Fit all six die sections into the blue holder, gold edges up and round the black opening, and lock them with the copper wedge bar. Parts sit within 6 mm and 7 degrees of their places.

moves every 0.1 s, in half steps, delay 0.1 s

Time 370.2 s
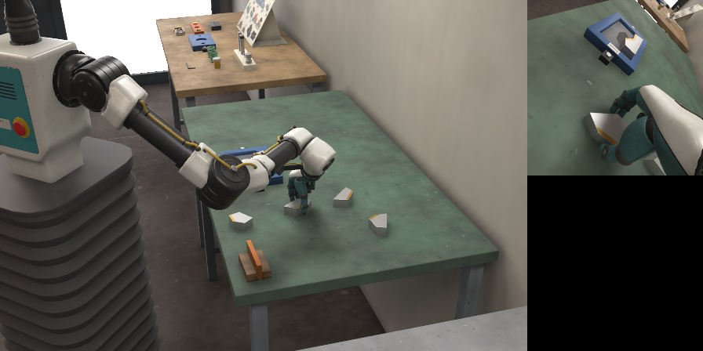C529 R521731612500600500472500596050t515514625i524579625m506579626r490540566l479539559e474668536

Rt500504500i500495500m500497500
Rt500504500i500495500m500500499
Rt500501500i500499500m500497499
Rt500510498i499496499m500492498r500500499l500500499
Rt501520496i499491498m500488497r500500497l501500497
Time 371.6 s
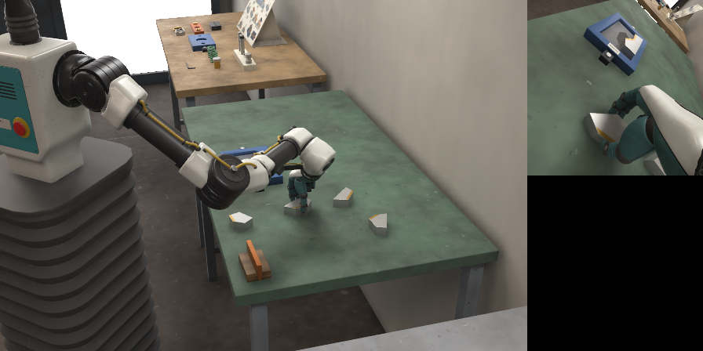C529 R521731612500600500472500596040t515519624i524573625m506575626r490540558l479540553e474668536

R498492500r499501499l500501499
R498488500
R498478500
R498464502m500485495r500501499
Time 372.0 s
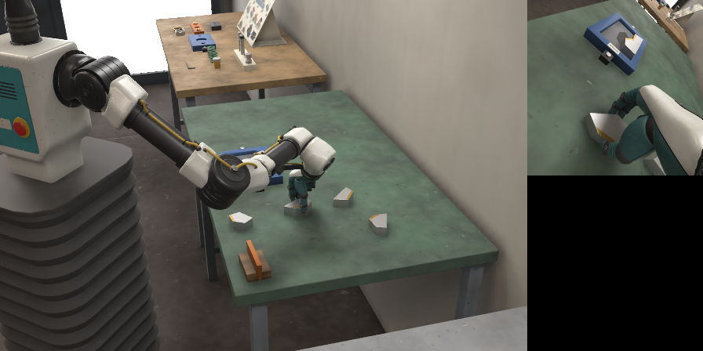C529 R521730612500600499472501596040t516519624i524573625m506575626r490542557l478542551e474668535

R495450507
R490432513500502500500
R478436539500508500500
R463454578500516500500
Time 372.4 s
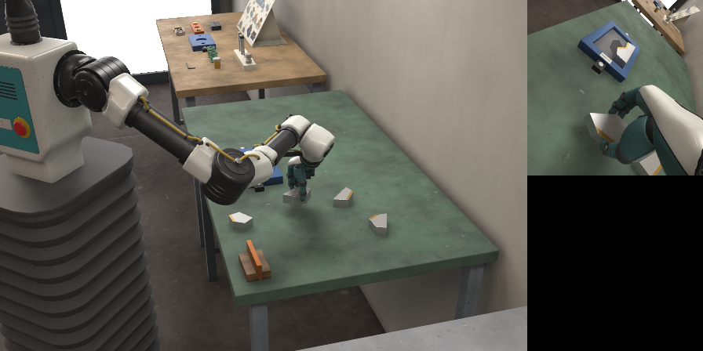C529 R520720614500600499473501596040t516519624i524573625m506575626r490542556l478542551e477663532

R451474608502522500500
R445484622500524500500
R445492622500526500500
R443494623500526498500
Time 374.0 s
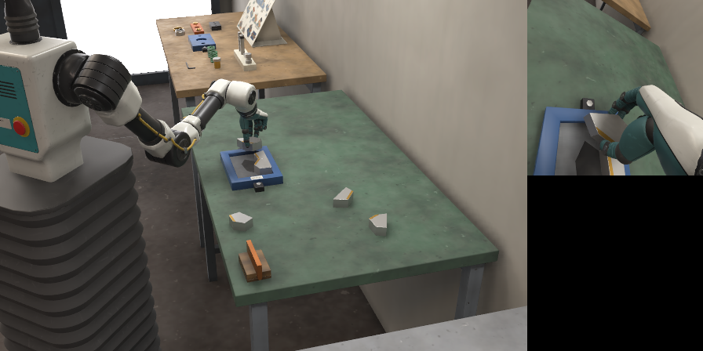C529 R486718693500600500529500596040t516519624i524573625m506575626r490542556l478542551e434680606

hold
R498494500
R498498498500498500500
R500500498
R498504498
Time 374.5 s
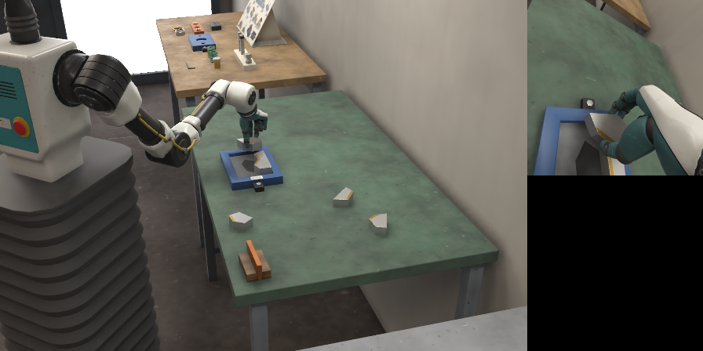C529 R486718693500600500528500596040t516519624i524573625m506575626r490542556l478542551e434680606

R498504500t500526493m500486496
R496504497
R498502498
R499504496
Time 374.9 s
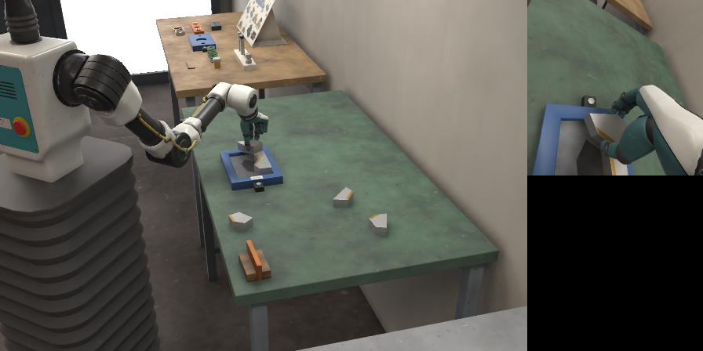C529 R486721693500600500528500596040t515519624i524572625m506575626r490542556l478542551e434680605

R499504496
R498504498
R498504498
R498504500
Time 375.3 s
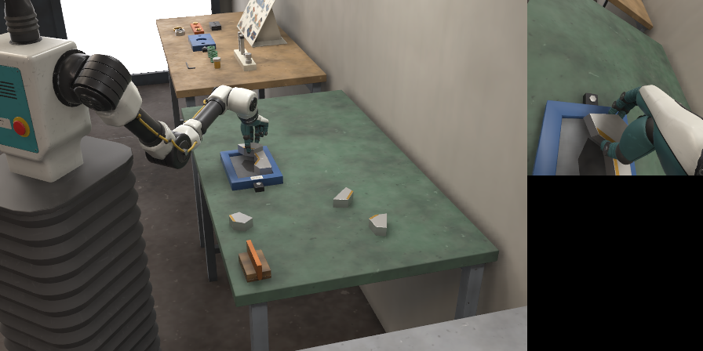C529 R486723692500600500528500596040t515519624i524573625m506575626r490542556l478542551e434681605

R500504500
R500504502
R500504500
R498502500t502526493
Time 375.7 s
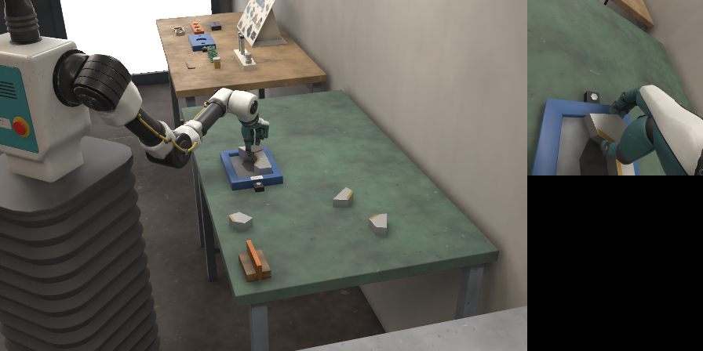C529 R487726692500600500528500596040t515519624i524572625m506575626r490542556l478542551e434680605

R498498500
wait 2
R498498500t501515497i499493499m500492498
Rt500501500i500499500m500499500
Rt500498500i500502500m500502500
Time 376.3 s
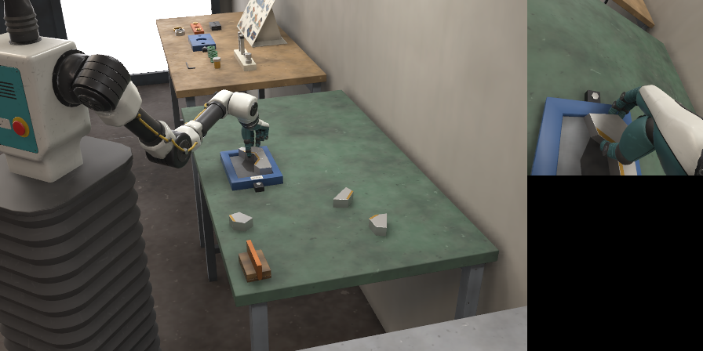C529 R487727693500600500528500596043t515516625i524573625m506576626r490542556l478542551e435680605

Rt500497500i500504500m500504500
Rt500494500i500508500m500508500r500499502l500499501
R496494497m500505500r500499504
R496488499t500498500l501498505
R496480499i499501500m500499499r500499506l501499504
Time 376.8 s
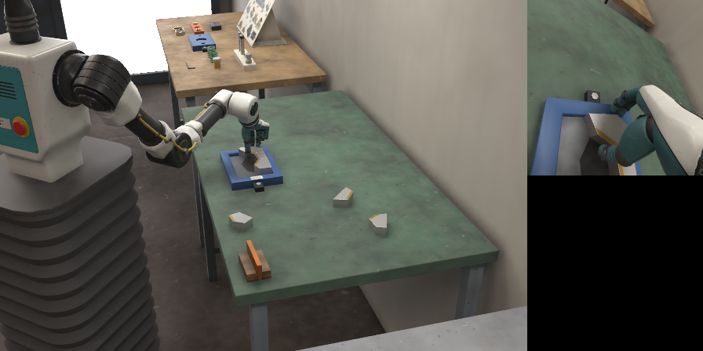C529 R487726693500600500528500596056t515511625i524581625m506582626r490541559l478541552e435680605

R496470499
R501466496r500499505l500500502
R515468478500508500500r500500502
R535472452500516500500r500500502l500500502
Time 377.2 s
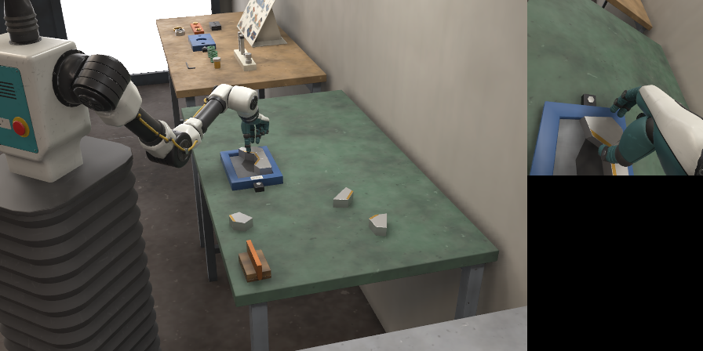C529 R487721692500600500528500596055t515512624i523581625m506581625r490540565l479540557e435680605

R559482425500524500500
R573490407500530500500l500500502
R580496398500532500500
R583496396500534500500
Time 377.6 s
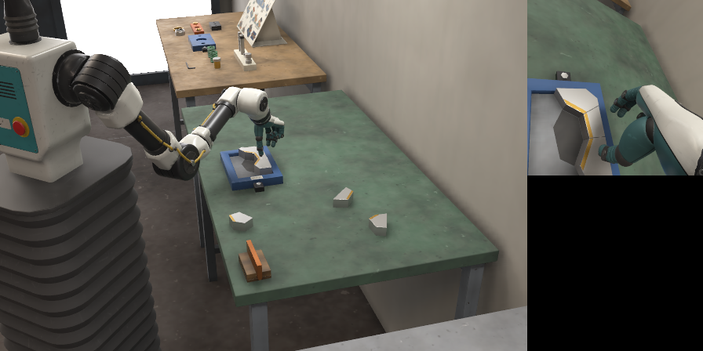C529 R501718676500600500546500589055t515512624i523581625m506581625r490540566l478539559e440685595

R581496396498534500500
R581496396498534500500
R581496396500534500500
R580496398500534500500
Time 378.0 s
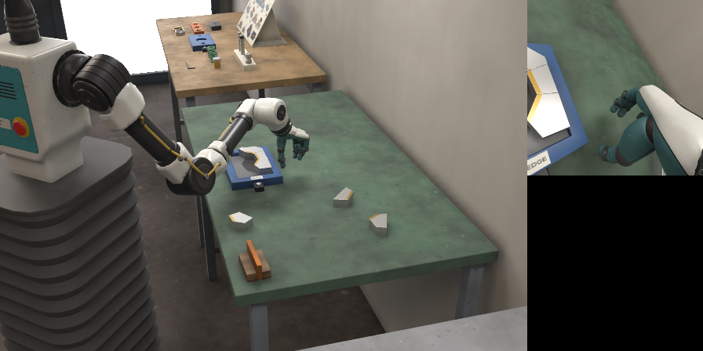C529 R519718653500600500567500575055t515512624i523581625m506581625r490540566l478539559e451687578

R583496396498534500500
R583496396498534498500
R580496398500534498500
R580496398500534500500
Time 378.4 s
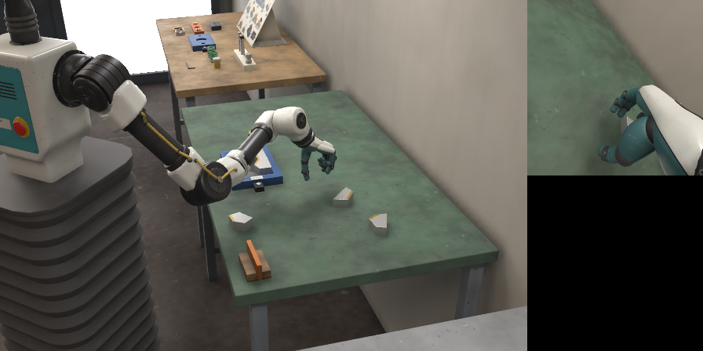C529 R537718631500600500583500556055t515512624i523581625m506581625r490540566l478539559e462683561

R583496396500534500500
R583496396500534500500
R583496396500534498500
R580496398498534498500
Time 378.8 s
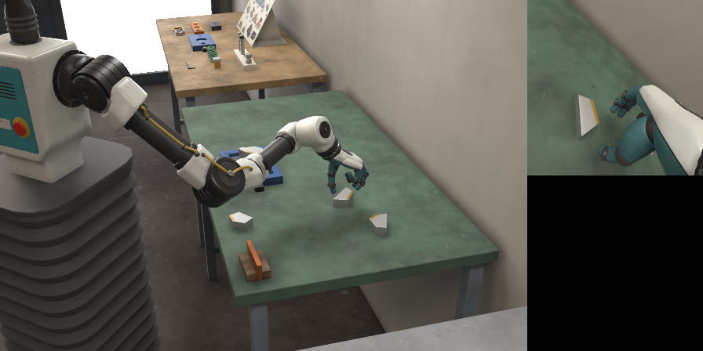C529 R555718609499600501594500533055t515512624i523581625m506581625r490540566l478539559e471675548

R573504405498532500500
R568512414500528500500
R546522442500518498500
R522528469498510498500
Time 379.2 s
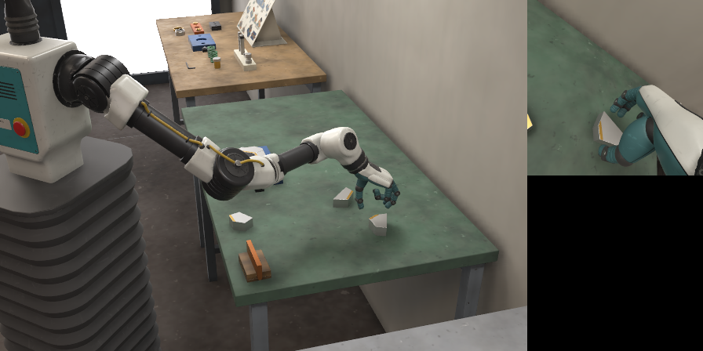C529 R571720590499600501599501511055t515512624i523581625m506581625r490540566l478539559e476668545

R505518491
hold
R496496501
hold
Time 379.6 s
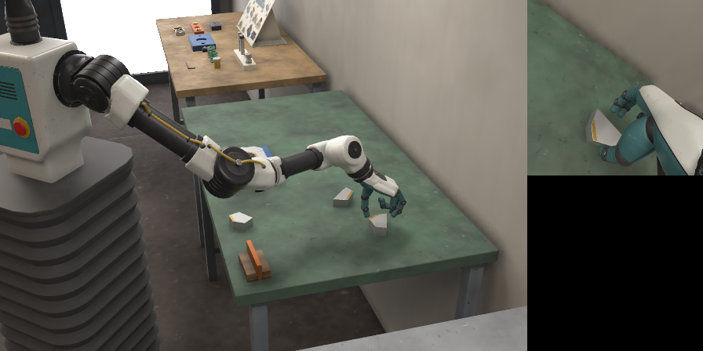C529 R573724587500600500600500509055t515512624i523581625m506581625r490540566l478539559e476669547

R496498499
R498504500
R498514500
R498520502
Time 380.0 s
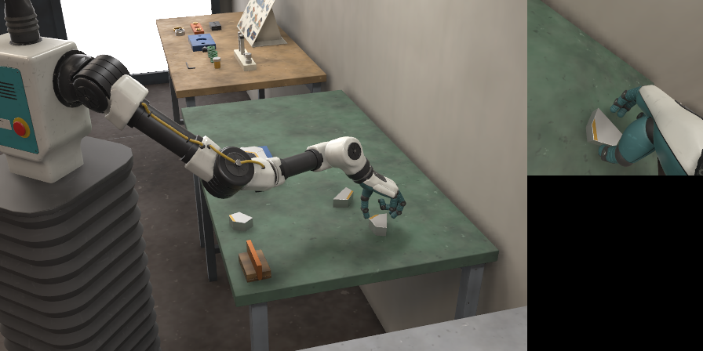C529 R573725587500600500600500509055t515512624i523581625m506581625r490540566l478539559e476669548

R496522501
R496518499
R498510500
hold
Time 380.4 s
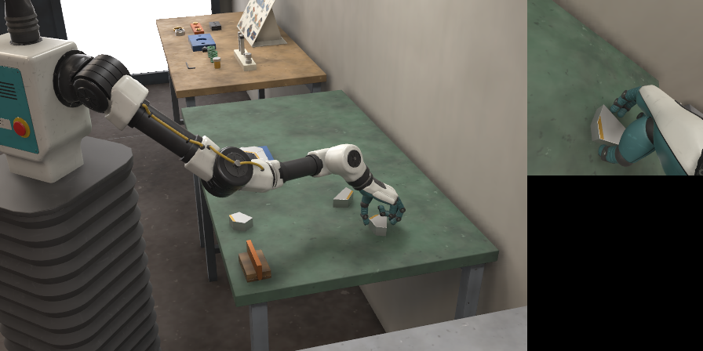C529 R573730587500600500600500509055t515512624i523581625m506581625r490540566l478539559e475670551

R496498499
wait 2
Rt500505500i500495500m500495500
hold
Rt500505500i500495500m500495500
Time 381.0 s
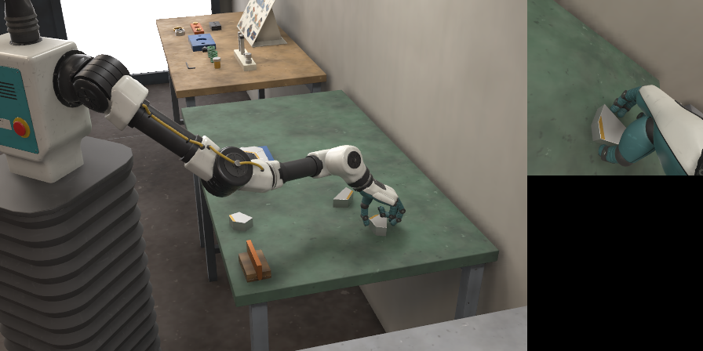C529 R573731587500600500600500509052t515513625i523580625m506580625r490540566l478539559e475670552

Rt500504500i500495500m500495500
Rt500504500i500495500m500495500
Rt500499500i501500500m500495500
Ri500501500m500496500
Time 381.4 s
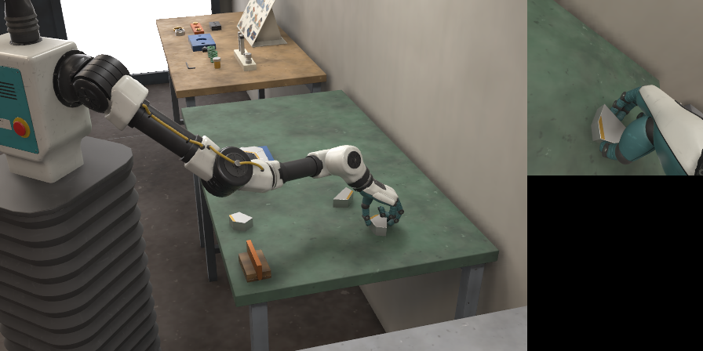C529 R573731587500600500600500509041t515517625i524575626m506572625r490540566l478539559e475670552

Rm500496501
Rt500502500i500499500m501500500
Rt500511498i500494499m500497498r500500498l501500499
Rt501519497i499491499m500493497r500500497l501500497
Rt501517497r500500497
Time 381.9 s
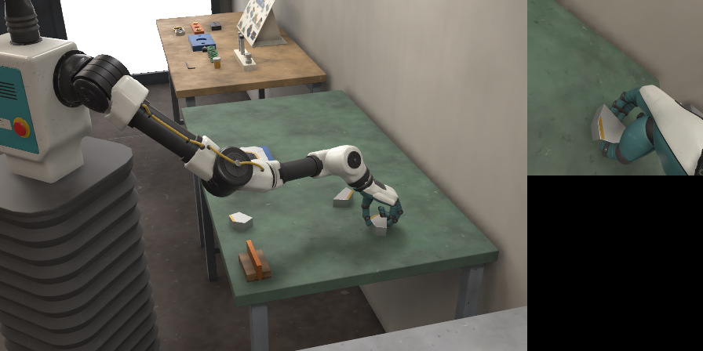C529 R573731587500600500600500509039t515518624i524574625m506570625r490540565l479539559e475670552

R498490502t501517497i499490498m500491498r500500497l501500497
R498484502t501517497r500500497
R498470500t501519496i499489498m499490497r500500497l500500498
R498458500t502522495i499489498m499490496r500500497l500500498
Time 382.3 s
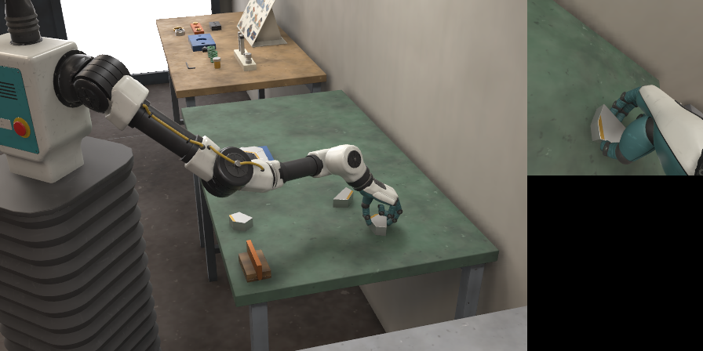C529 R573730587500600500600500509038t515518624i524574625m507569625r490540561l479540555e475670551

R496452499t502524494i499488497m499489495l500500498
R496450499m500489496r500501497l500501498
R496456499l500501498
R498464500t502524494
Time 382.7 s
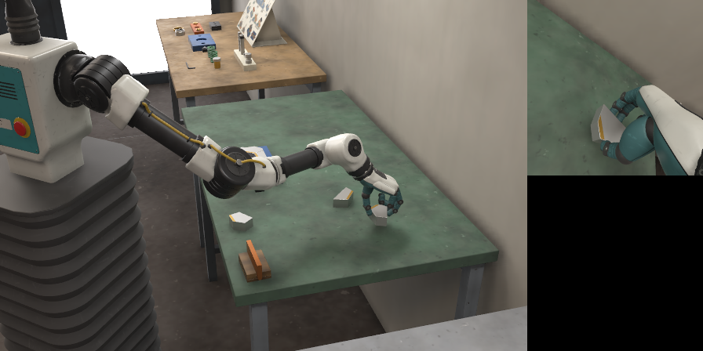C529 R573722587500600500600500509037t515519624i524573625m506569625r490540558l479540553e477668547

R496480499r499501499l500501499
hold
hold
Rr500502499 B500501499
B502508493
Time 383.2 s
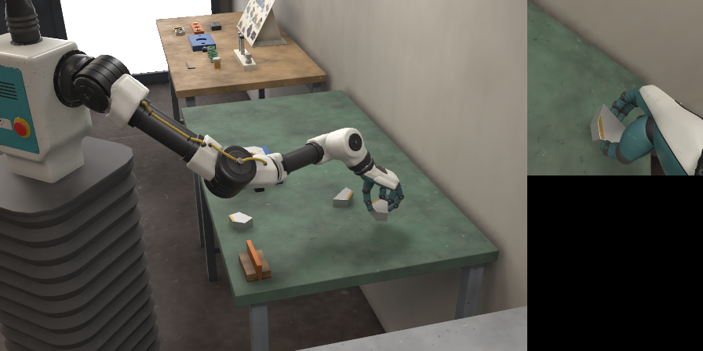C529 R573719587500600500600500509037t515519624i524573625m507569625r490541557l478541551e477667545

B505521482
B509535469
B513546459
B515554452
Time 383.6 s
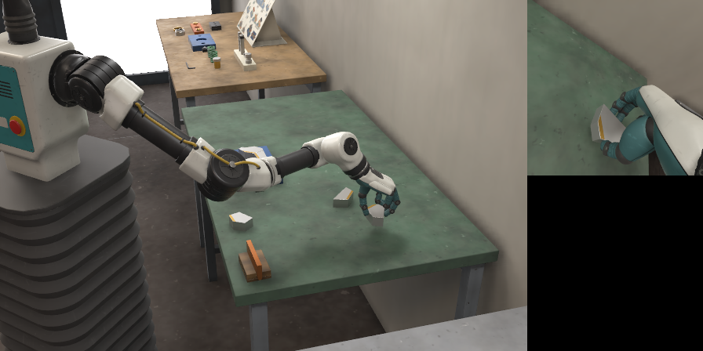C529 R568720582500600500600500504037t515519624i524573625m507569625r490543556l478542551e469667545

B516557448
B516555450
B515549455
B511540463
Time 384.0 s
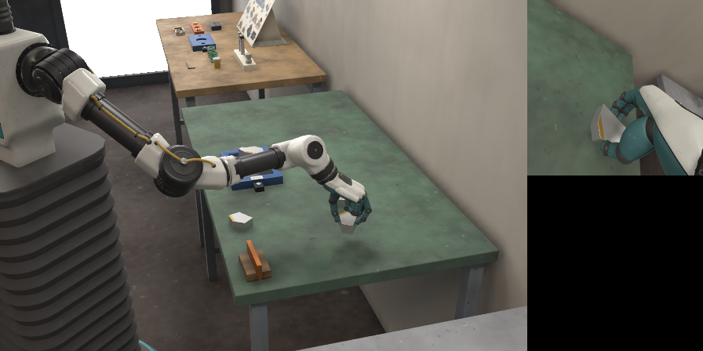C529 R548718571500600500599499489037t515519624i524573625m507569625r490543556l478542551e446667548

B507528474
B503513488
hold
hold
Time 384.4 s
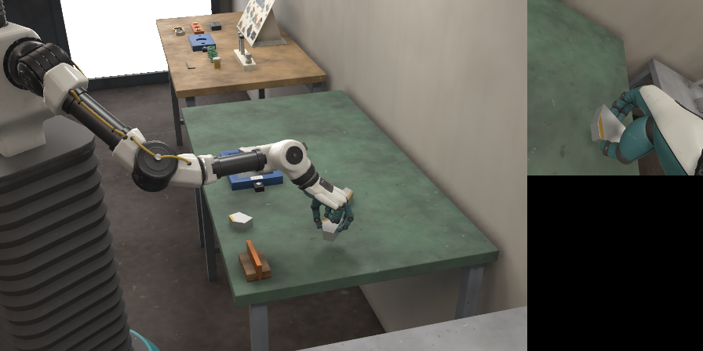C529 R538719566500600500598500481037t515519624i524573625m507569625r490543556l478542551e435667552

hold
hold
hold
hold
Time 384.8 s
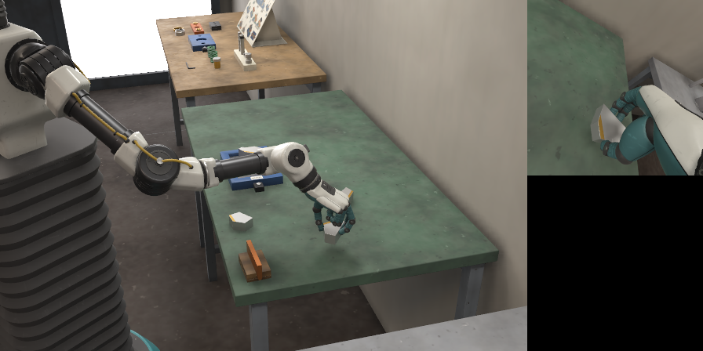C529 R539720565500600500598500481037t515519624i524573625m507569625r490543556l478542551e435667551

hold
hold
R490486513500504500500
R478476531500508500500t503524494
